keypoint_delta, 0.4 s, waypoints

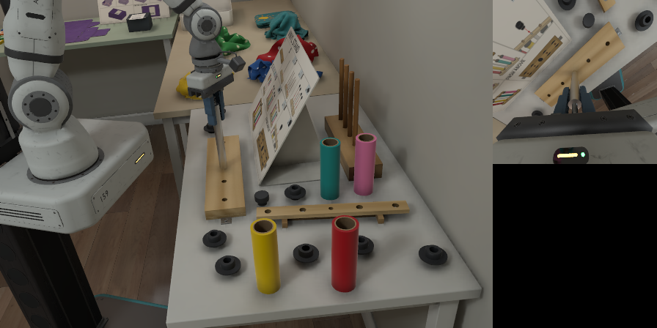R -114 455 955, 0 100 0, -56 0 -83, 20. Camera 623, -5 53 85, 100 9 0

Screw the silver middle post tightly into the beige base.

R500500500514501467488501534
